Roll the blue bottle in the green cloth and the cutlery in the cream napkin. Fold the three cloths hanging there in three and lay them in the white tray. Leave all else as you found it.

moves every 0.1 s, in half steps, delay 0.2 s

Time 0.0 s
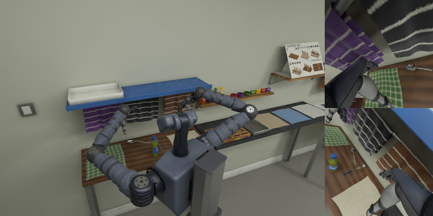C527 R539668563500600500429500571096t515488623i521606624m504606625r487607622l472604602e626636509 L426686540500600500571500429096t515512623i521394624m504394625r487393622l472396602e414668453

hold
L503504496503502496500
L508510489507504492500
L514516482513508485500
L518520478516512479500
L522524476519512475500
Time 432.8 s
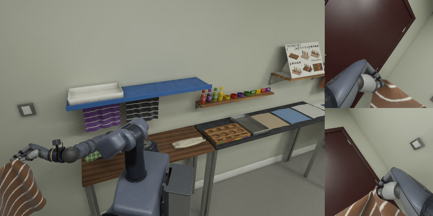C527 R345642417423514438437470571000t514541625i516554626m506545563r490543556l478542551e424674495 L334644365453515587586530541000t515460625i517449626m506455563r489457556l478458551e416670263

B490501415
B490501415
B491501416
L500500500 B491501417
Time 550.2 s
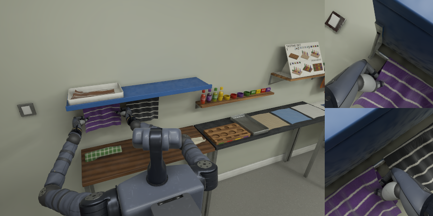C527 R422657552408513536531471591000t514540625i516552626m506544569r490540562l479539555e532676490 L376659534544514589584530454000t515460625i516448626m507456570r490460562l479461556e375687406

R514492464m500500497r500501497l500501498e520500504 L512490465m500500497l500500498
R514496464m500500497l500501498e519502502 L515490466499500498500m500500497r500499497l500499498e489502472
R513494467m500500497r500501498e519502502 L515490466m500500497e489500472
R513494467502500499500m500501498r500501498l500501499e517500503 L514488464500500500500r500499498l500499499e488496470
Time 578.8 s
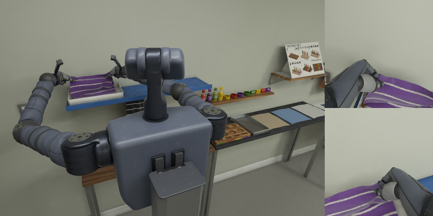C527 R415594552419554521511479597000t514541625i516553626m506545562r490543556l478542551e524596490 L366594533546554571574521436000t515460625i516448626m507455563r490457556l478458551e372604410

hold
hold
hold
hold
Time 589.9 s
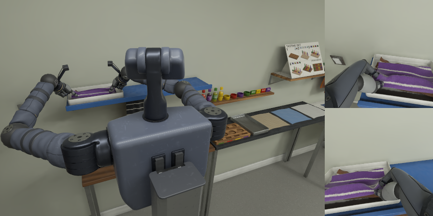C527 R421610536436577502503500600000t514539625i516552626m506544567r490542558l478540553e528593491 L373610517546577545570500429000t515460625i516447626m507456567r490459560l479460554e368603402

Rt500496500i499506500r500499503 Lt500504500i500497499m500499502r500500502l500500502
Ri500501500l500500501
Ri500498500 Li500501500r500500502l500500502
Rt500501500 Lr500500502
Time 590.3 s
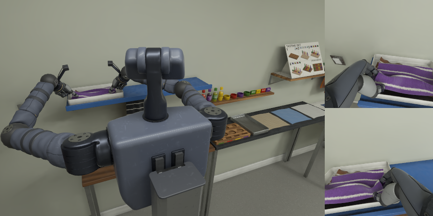C527 R421610536436577502503500600008t515530624i515564625m507544574r490540566l479539559e528593491 L373610517546577545570500429008t515469624i516437625m507457573r490459563l479461557e368603401

hold
R504498500 L496498497r500500502l500500501
R510496502 L491496495
R516496505 L485494492
R519494506 L484492490
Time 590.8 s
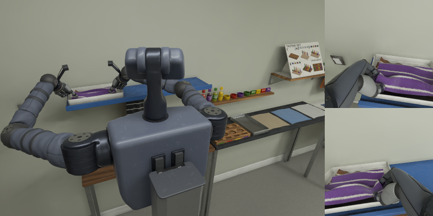C527 R422610536436577502503500600007t515531624i516562625m507544574r490540566l478539559e528593491 L372610517546577545570500429007t515469624i516438625m507457574r490459566l478461559e368603401

R521494505 L482492491
R521492505 L482494491
R519494506 L482494491
R520494508 L482494491
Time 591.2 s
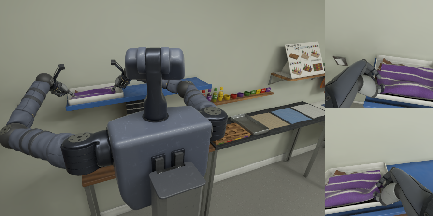C527 R426609537436577502503500600007t515531624i516562625m507544574r490540566l478539559e532593491 L369609515546577545570500429007t515469624i516438625m507457574r490459566l478461560e367602400

R516496505500498500500 L486494494
R510496502 L491496495
R505498502 L496498497
hold
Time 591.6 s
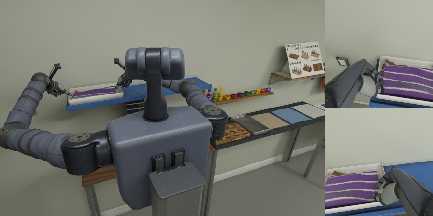C527 R429608538436577502502500600007t515531624i516562625m507544574r490540566l478539559e535593492 L365607513546577545570500429007t515469624i516438625m507457574r490459566l478461560e367602399

hold
L500500500
R502498499501500502500t500497500i500502500 L500498500t500502500i499497500
R506484495503502505500e514492502 L504484494505500497500e495494489
R515470490507502510500t500495500i500505500 L506470486512500496500t500505500i499495500e490494476
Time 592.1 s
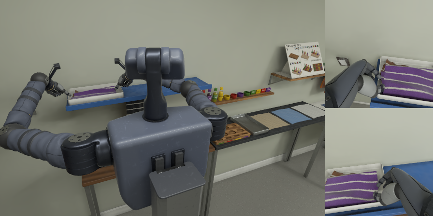C527 R430607538436577502502500600007t515531624i516562625m507544574r490540566l478539559e536593492 L365607513546577545570500429007t515469624i516438625m507457574r490459566l478461560e367602399

R527460482512502516500t500495500i499506500 L510462475518500496500t500505500i500495500
R540460476512502521500 L515460466524498495500
R552470470512500521500 L529468459524498495500
R561480465513500518500 L544480458522500496500
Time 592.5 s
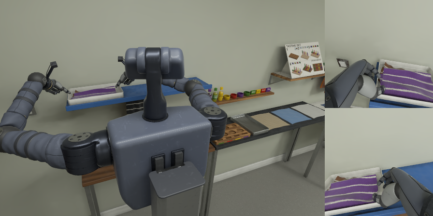C527 R433601536429570508504493600015t515526624i515568625m507544574r490540566l478539559e542592493 L366601510548570553570505429015t515474624i515432625m507456574r490459566l478461560e365601394

R568488466512500516500 L557488463520502495500
R570492470510500515500e581520489 L564492466518502496500
R572496474509500513500e583516484 L569496473516500497500
R573498480509498513500 L572496478518500496500
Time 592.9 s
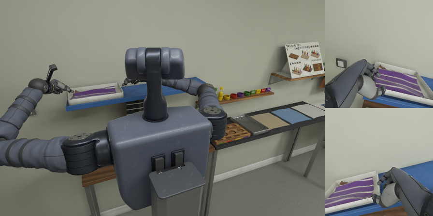C527 R447596529420559514506484599017t515525624i515569625m507544574r490540566l478539559e558597492 L376596501550559564571515431017t515475624i515431625m507456574r490459566l478461560e362604381

R573498491509498513500 L573496489518502496500
R575502503508500512500 L572502502514502497500
R573502513507500510500 L571502512510500497500
R573504517504498507500 L571502517508500498500
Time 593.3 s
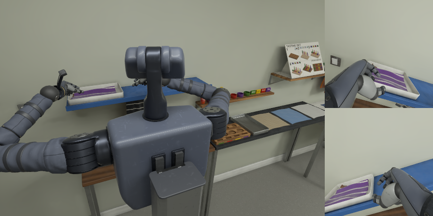C527 R463595525415549518508478597017t515525624i515569625m507544574r490540566l478539559e576602487 L392595498551549571571522433017t515475624i515431625m507456574r490459566l478461560e362607375

R574502519504498507500e575496458 L571502518508500498500
R574502519505500506500e568492457 L573502517508502498500e515526548
R571502518504500504500 L571504518506502499500e516516550
R570504519503500505500 L572504520506500499500
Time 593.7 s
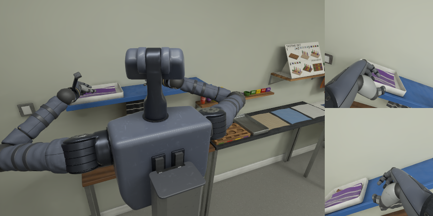C527 R479596529412543519509475596017t515525624i515569625m507544574r490540566l478539559e593603479 L407595501552543574572525435017t515475624i515431625m507456574r490459566l478461560e364613384

R571508521503500505500 L571506523506500499500
R570506524504498504500 L571506523506500499500
R568508525504498504500 L570508524505500497500
R567508523503500505500 L571508525505500497500e536526556
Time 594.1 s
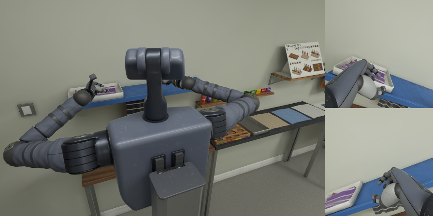C527 R494596533410540520509472596017t515525624i515569625m507544574r490540566l478539559e605602469 L423596506552539575572528436017t515475624i515431625m507456574r490459566l478461560e369618396

R567508523503500505500 L571510525506500499500e538520555
R562510521503500505500 L567510523506500499500e541524551
R546508517502500504500 L551508517
R530506512503500501500 L533506513503500501500
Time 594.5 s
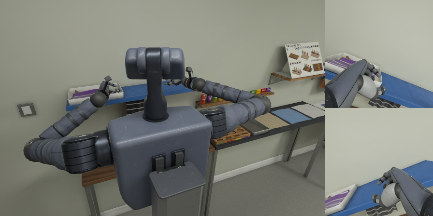C527 R509598538409536521510470595017t515525624i515569625m507544574r490540566l478539559e614600459 L439598511553535577572530437017t515475624i515431625m507456574r490459566l478461560e377624408

R514502506503500501500 L514504506
hold
hold
hold
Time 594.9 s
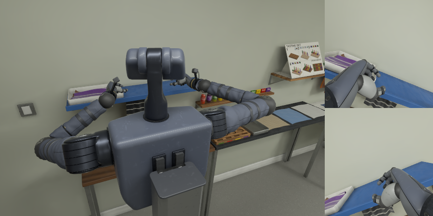C527 R515599541408534521510469595017t515525624i515569625m507544574r490540566l478539559e616599455 L445599514553534578572531438017t515475624i515431625m507456574r490459566l478461560e383627414

hold
hold
R500502500
R499508498e500504500 L500508500e500508500
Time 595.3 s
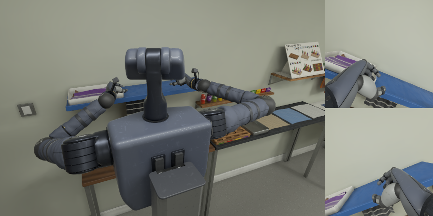C527 R515599541408534521510469594017t515525624i515569625m507544574r490540566l478539559e616599455 L445599513553534578572531438017t515475624i515431625m507456574r490459566l478461560e383627414

R499518498e500514500 L498518501e500518500
R500526500e500526500 L498526501e500526500
R500534500e500534500 L500532500e500534500
R500542500e500540500 L502542499e499542498
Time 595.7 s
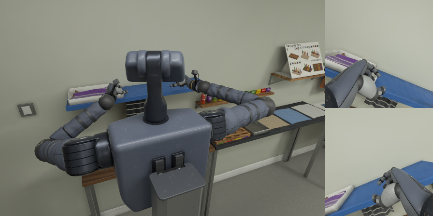C527 R515602540408534521510469594017t515525624i515569625m507544574r490540566l478539559e616600455 L445602513553534578572531438017t515475624i515431625m507456574r490459566l478461560e383629414

R500550500e500544500 L502550499e500548496
R500548500e500544500 L500548500e500546496
R499542498e500540500 L500540500e499540498
R499538498e500538500 L499538498e499538498
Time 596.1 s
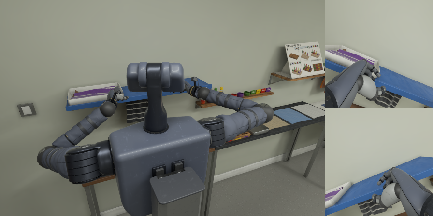C527 R515610541408534521510469594017t515525624i515569625m507544574r490540566l478539559e616609455 L445610513553534578572531437017t515475624i515431625m507456574r490459566l478461560e383638414

R500536500e500536500 L499536498e500538500
R500538500e500538500 L500538500e500538500
R500536500e500538500 L500538500e500538500
R500538500e500538500 L500536500e500538500
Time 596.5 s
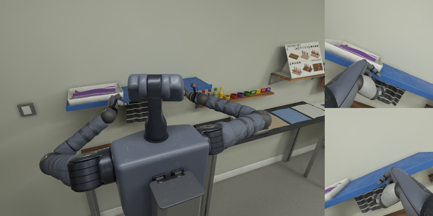C527 R515620541408534521510469594017t515525624i515569625m507544574r490540566l478539559e616617455 L445620513553534578572531438017t515475624i515431625m507456574r490459566l478461560e383647413

R500536500e500538500 L500536500e498536501
R499536498e500538500 L500536500e498538501
R500540500e500540500 L500540500e500542500
R500540500e500540500 L500540500e500540500
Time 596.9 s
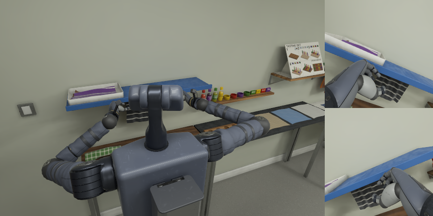C527 R515629541408534521510469594017t515525624i515569625m507544574r490540566l478539559e616626455 L445629513553534578572531437017t515475624i515431625m507456574r490459566l478461560e383655413

R500538500e500540500 L500538500e499538498
R499536498e500536500 L499536498e499536498
R499536498e500536500 L499536498e499538498
R500534500e500536500 L500536500e500538500
